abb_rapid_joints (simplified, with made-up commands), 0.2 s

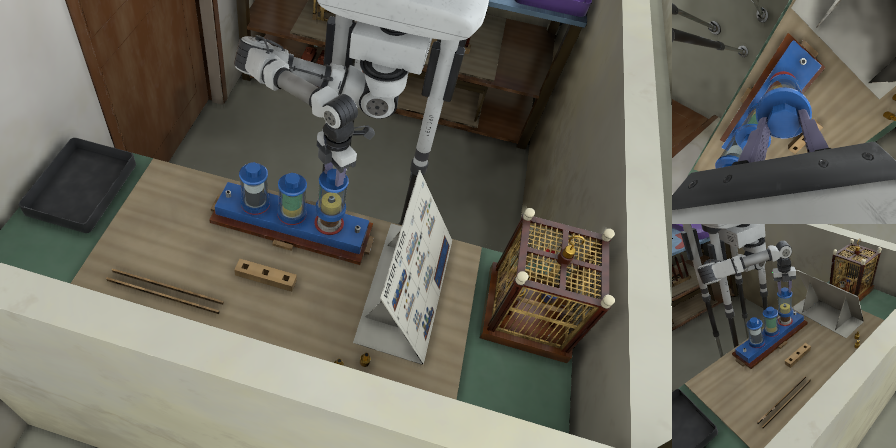R joints 83 101 -63 139 -62 98 -79, 514 -49 284, 0 0 -100, 64 77 0, 41. Torso joints 672. Base. Camera 1520 170 1446, -59 -12 -80, -28 96 7
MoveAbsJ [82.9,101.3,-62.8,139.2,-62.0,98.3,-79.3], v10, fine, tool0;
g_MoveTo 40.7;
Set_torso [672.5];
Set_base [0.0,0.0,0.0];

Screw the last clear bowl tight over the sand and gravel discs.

MoveAbsJ [83.3,99.7,-67.6,141.6,-66.6,95.8,-78.9], v150, fine, tool0;
g_MoveTo 36.1;
Set_base [-0.1,-0.2,0.0];
